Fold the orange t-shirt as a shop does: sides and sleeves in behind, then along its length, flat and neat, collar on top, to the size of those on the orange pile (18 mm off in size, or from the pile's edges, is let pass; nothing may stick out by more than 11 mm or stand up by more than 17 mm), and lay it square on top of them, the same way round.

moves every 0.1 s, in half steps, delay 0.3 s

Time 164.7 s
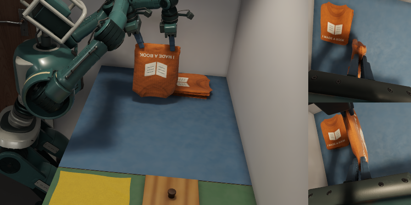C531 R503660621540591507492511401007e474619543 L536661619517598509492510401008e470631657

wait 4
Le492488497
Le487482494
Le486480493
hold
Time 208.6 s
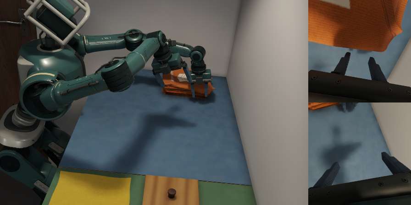C531 R540681580546588512586459469110e484637505 L576723630517598499598483492050e494665651

L494438506505498496500
L493436507505500496515
L493438510505498496500e489460502
L493440514508498496509
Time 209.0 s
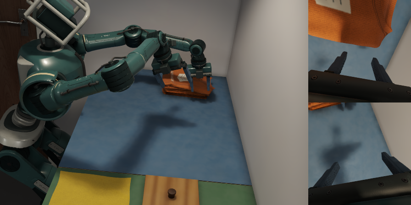C531 R540681580546588512586459469110e484637505 L575714630519598502598481493069e493660652

L490442525509498497500
L490444537509498497506
L490450551511498495500
L490454558509498494506
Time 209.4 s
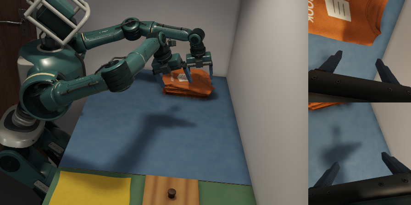C531 R540681580546588512586459469110e484637505 L574700632522597506597478493090e490651653

L490460565508498496500
L490464568508498496504
L491472567509498497500e482480531
L494478563507498497500e482482527
